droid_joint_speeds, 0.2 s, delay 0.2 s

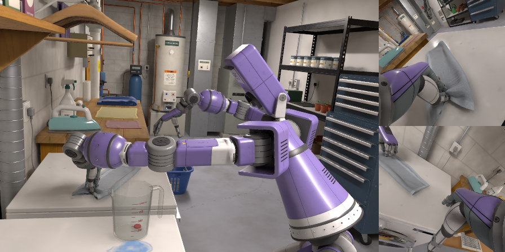R joints 129 30 -81 84 -101 68 -156, 630 -40 143, 0 0 -100, 84 54 0, 96, tips 15 -12 123, 21 103 125, 3 107 125, -13 107 122. L joints 114 47 -71 28 114 -86 -85, 608 427 20, 1 0 -100, -44 90 -1, 2, tips 16 -33 125, 22 -51 126, 8 -50 125, -13 -48 121. Torso joints 330. Camera -287 1170 529, 54 -82 -21, -83 -56 7

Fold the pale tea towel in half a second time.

[0.00, 0.02, 0.00, 0.03, 0.00, 0.00, 0.01, 0.00, 0.000, 0.000, 0.000, 0.000, 0.000, 0.000, 0.000, 0.000, 0.000, 0.000, 0.000, 0.000, 0.10, 0.12, 0.02, 0.38, -0.05, -0.01, 0.32, 1.00, 0.000, 0.000, 0.000, 0.000, 0.000, 0.000, 0.000, 0.000, 0.000, 0.000, 0.000, 0.000, 0.000]
